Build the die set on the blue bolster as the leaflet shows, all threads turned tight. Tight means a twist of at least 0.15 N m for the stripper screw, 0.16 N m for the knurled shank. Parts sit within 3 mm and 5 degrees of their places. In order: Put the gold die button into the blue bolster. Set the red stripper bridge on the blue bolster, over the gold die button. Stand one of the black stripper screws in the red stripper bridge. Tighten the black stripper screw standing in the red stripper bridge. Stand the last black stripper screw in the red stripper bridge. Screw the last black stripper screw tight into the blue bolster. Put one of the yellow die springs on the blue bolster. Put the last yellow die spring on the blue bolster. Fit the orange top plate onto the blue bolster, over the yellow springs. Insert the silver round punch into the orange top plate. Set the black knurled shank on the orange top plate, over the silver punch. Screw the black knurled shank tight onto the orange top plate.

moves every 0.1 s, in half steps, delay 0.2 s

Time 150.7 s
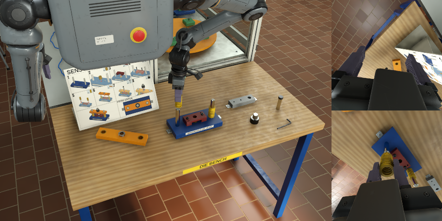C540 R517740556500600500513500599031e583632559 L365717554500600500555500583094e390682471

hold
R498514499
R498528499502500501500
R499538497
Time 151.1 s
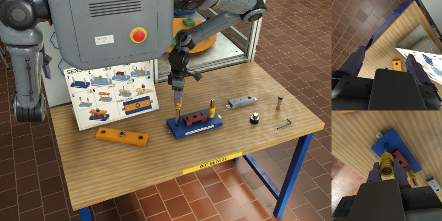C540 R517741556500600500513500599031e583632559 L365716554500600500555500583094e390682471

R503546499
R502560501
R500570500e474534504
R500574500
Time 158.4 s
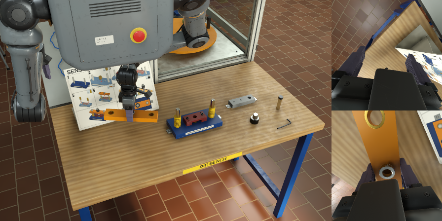C540 R468752546499600500502500600056e538661567 L365716554500600500555500583094e390682471

R602470529500482500500e599444506
R602476528500482500500e597440497
R604478528500482500500e596436486
R602478528500482500500e592432480
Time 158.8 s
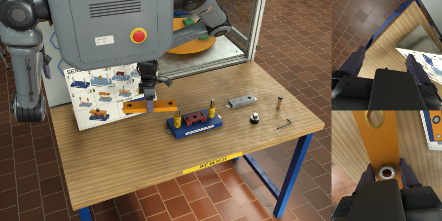C540 R491746552499600499488501599056e560649568 L365716554500600500555500583094e390682471

R604478528501482498500e585430474
R604478528501482498500e582430467
R604482528500482500500e576430459
R604490528500482500500e563434459
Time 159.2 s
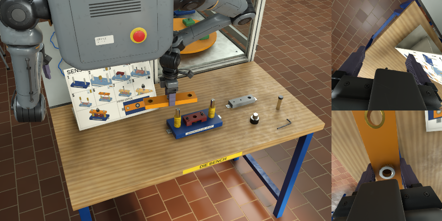C540 R513742558500600499473501596056e580634562 L365716554500600500555500583094e390682471

R601504527500486500500e550444461
R588518525502490501500e530464470
R556530515
R521534507501498498500
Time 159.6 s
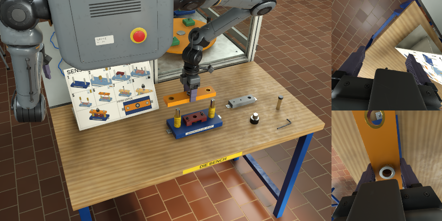C540 R535743564499600499463500593056e591622554 L365716554500600500555500583094e390682471

R502522501
hold
hold
hold
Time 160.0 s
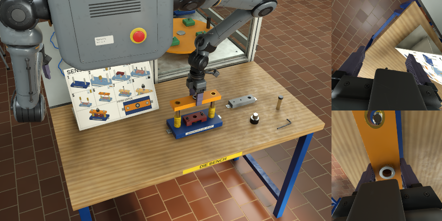C540 R538749564500600499462500592056e590624554 L365716554500600500555500583094e390682471

R500512500
R499528502
R498540499
R499546502
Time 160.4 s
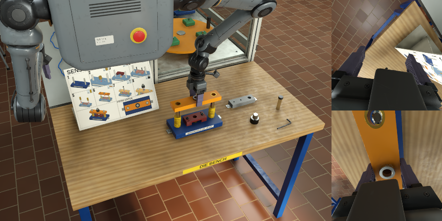C540 R538752564500600499462501592056e589626555 L365717554500600500555500583094e390682471

R500546500
R499536502
R500518500
hold
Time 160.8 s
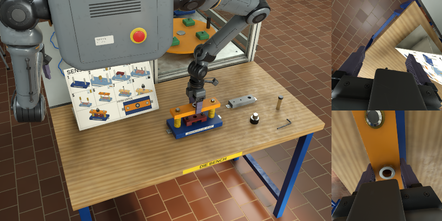C540 R538763564500600499462501592056e585633556 L365716554500600500555500583094e390682471

hold
R500500500500500500510
R500500500500500500507
hold
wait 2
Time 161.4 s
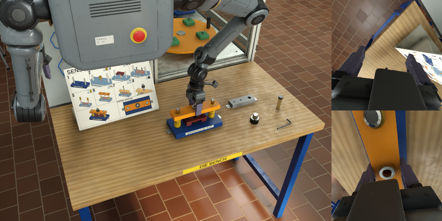C540 R538764564500600500462500592056e584634556 L365717554500600500555500583094e390682471

hold
hold
hold
R500478500
R502452501
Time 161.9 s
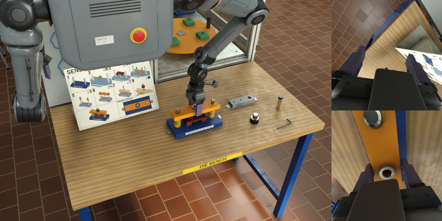C540 R538764564500600500462500592063e584634556 L365717554500600500555500583094e390682471

R503428503
R510416503
R535422509501498498500
R566438516501496498477
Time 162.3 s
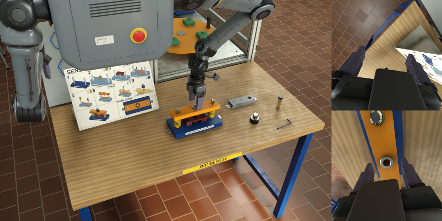C540 R539749565500600500462500592063e590624554 L365716554500600500555500583094e390682471

R585456522501494498500
R593472525501494496500
R596484528501494496500
R599490526501492496500
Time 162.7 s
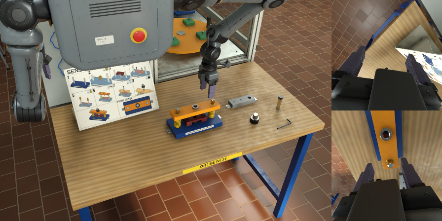C540 R556738569502600501458500591063e598611546 L365717554500600500555500583094e390682471

R601492527503492497500
R601494527503494497500
R598494528503494497500
R598494528502492494500
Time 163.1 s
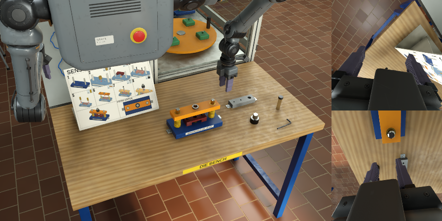C540 R578737575504600502453500588040e601604541 L365717554500600500555500583094e390682471

R599496526502492494500
R597496526503494497500
R599494526503494497500
R598494528503492497500
